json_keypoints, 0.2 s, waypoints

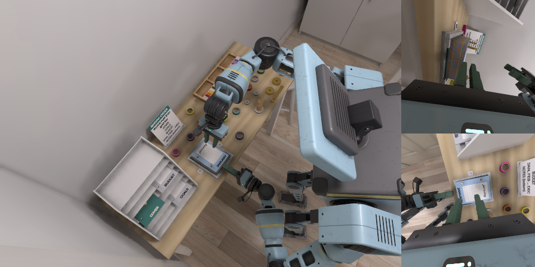R 545 -41 214, 11 23 -97, 91 -42 0, 30. L 474 7 65, 89 -45 -8, 8 -1 100, 8. Base. Camera 417 404 1224, 16 -42 -89, -98 -18 -9
{"right": {"points": [532.1, -69.2, 329.7, 522.3, -30.9, 213.7, 567.6, -52.0, 213.7]}, "left": {"points": [366.8, 60.8, 74.5, 474.7, 6.6, 78.9, 472.4, 7.1, 50.9]}, "base": [0.0, 0.0, 0.000]}

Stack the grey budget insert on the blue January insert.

{"right": {"points": [531.8, -69.1, 329.8, 522.1, -30.8, 213.7, 567.3, -51.9, 213.7]}, "left": {"points": [379.4, 84.8, 87.3, 487.3, 30.7, 92.9, 485.1, 31.1, 63.9]}, "base": [-0.1, 0.2, 0.000]}
